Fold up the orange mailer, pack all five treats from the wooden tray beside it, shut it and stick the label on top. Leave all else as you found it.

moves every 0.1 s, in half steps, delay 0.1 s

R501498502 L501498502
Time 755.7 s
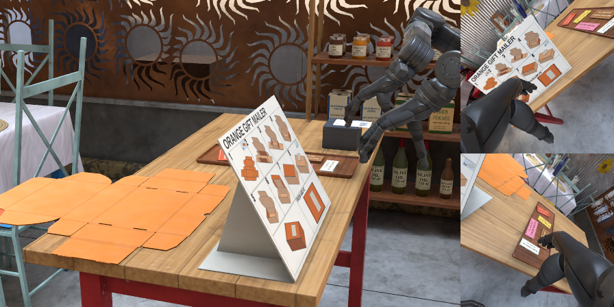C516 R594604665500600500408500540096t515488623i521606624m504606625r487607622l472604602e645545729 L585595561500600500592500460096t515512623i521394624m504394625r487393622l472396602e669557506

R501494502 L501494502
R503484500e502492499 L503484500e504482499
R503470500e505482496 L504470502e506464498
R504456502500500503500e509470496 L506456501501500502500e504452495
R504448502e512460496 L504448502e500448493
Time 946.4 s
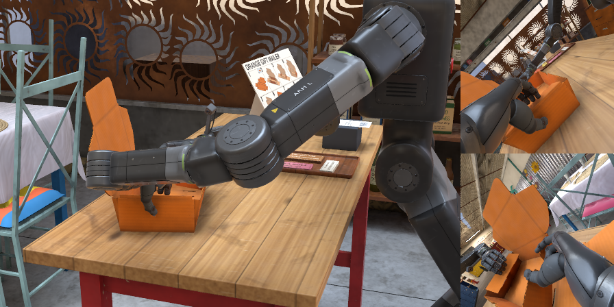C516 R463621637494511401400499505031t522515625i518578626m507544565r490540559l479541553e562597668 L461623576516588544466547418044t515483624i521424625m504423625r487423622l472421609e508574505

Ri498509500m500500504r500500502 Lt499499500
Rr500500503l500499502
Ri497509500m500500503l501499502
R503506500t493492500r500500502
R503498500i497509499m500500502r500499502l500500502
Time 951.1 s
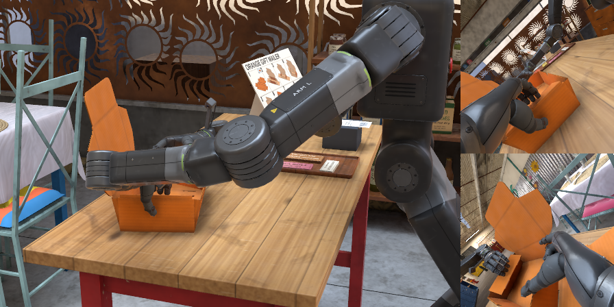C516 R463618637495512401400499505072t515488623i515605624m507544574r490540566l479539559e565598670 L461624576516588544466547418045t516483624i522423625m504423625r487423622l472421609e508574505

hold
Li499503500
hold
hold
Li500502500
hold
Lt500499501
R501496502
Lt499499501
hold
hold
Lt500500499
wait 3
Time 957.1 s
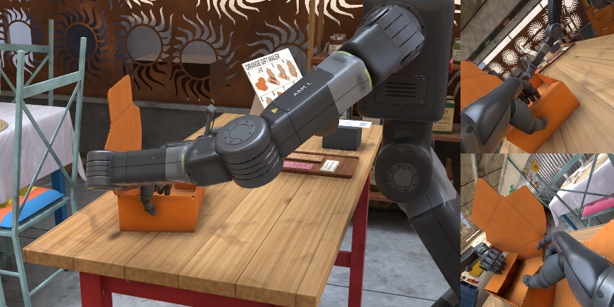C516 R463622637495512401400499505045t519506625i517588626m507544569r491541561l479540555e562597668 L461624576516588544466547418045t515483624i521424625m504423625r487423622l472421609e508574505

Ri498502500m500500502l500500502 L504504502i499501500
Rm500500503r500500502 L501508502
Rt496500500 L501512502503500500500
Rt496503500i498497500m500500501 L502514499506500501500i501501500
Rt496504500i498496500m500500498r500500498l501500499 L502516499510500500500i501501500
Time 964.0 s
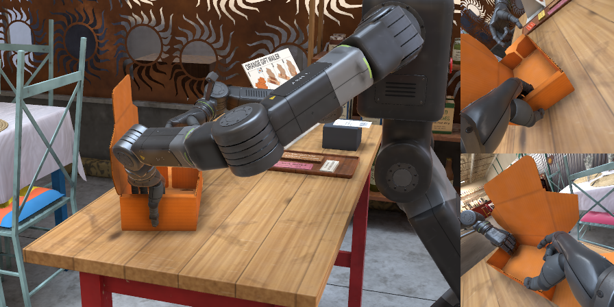C516 R471611634512553416401500486048t516504624i515590625m507544574r490540566l479539560e566591683 L459634575500600500495500400013t516463624i521435625m504435625r488436621l473437609e507567499

R503498500 L500500500
hold
L502500499
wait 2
R507492490511490505500t500502498i500495493
R515488479521482509500t500505493
R517484473529476513500i500496492
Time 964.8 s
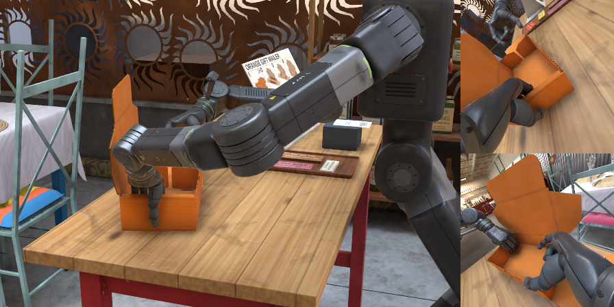C516 R472610632515559420402498480043t516507622i515585620m507544574r490540566l479539560e565590684 L459634575500600500495500400013t516463623i521435625m504435625r488436621l473437609e507567499

R517488473531476512500t499503494i500497493
R517486473531476512500t500505491i500496492
R517488473531476512500t500505491i500496492
R519486471529476513500t501505492i501496495
R519488471529476513500t501504496i501495498
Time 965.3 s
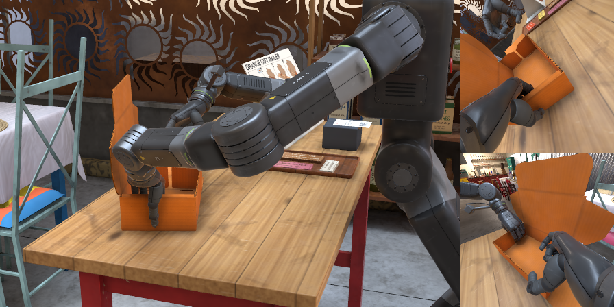C516 R476608626522579443409496460032t516514609i516579608m507544574r490540566l479539560e561586685 L459634575500600500495500400013t516463623i521435624m504435625r488436621l473437609e507567499

R519488471529476513500t501505498i501495499
R516488471531476515500t500504499i500495500
R514490468527476517500t500505500i500495500
R513492466526478518500t500504500i500495500
R510496466524480522500i501495500
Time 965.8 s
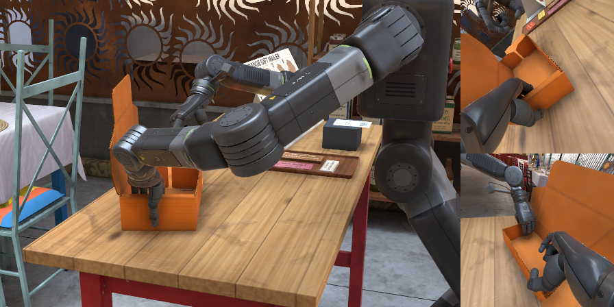C516 R479607619519593468419497441021t516521607i517571608m507544574r490540566l479539560e556582685 L459634575500600500495500400013t516463623i521435624m504435625r488436621l473437609e507567499

R507496465523480525500i501495500
R506500464520480527500t501501500i501495500
R503500463518480529500t501503500i501495500
R503502463520480530500t500504500i500495500
R502502462520480530500t500505500i500495500
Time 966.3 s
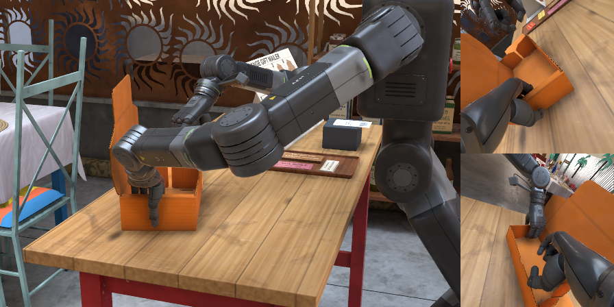C516 R479608611500599488432491427014t517525607i518563608m507544574r490540566l479539560e553581682 L459634575500600500495500400012t516463623i521435624m504435625r488436621l473437609e507567499

R502502462520482530500t500504500i500495500
R503502463517482530500t501504500i501495500
R503504463518482531500t501504500i501495500
R504506465520480530500t500504500i501495500
R503504463520480530500t500504500i501495500
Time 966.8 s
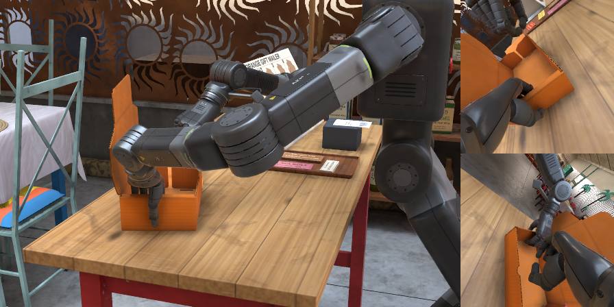C516 R478609602475597502447489416003t518532607i519555608m507544574r490540566l479539560e552582678 L459634575500600500495500400012t516463623i521435624m504435625r488436621l473437609e507567499

R501504464520480530500t499504500i500496500
R501504464517482530500t500504500
R504504465517482530500t500504499
R504506465520482530500t500504499
R504506465520480530500t500505500
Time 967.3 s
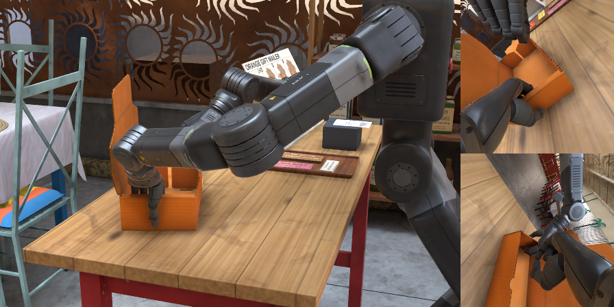C516 R477610593450586512464492407000t518538606i519552608m507544574r490540566l479539560e550584674 L459634575500600500495500400012t516463623i521435624m504436625r488436621l473437609e507567499

R501506464518480529500
R500508466517482527500t500505500
R496514461514486522500t501504497i501495497m500500499r500501499l500500499
R494520458509490516500t502510493i503489493m500500497r500500497l500500498
R487526455505494511500t503516488i504483488l501500497
